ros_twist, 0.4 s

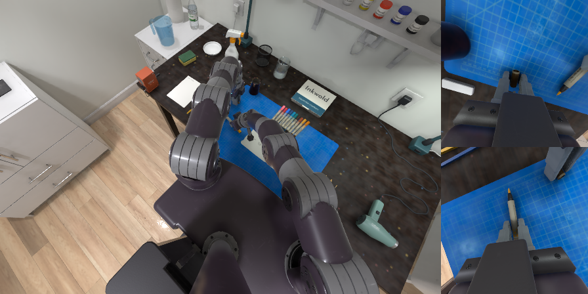R 408 322 25, 10 49 -87, 98 -20 0, 18. L 534 406 18, 3 -13 -99, -98 -18 0, 24. Camera -14 42 895, 29 26 -92, 66 -75 0

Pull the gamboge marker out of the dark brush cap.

right_twist: {linear: {x: -0.001, y: 0.000, z: 0.010}, angular: {x: 0.00, y: 0.00, z: 0.00}}
right_gripper: {position: 0.025}
left_twist: {linear: {x: 0.000, y: -0.001, z: 0.010}, angular: {x: 0.00, y: 0.00, z: 0.00}}
left_gripper: {position: 0.025}
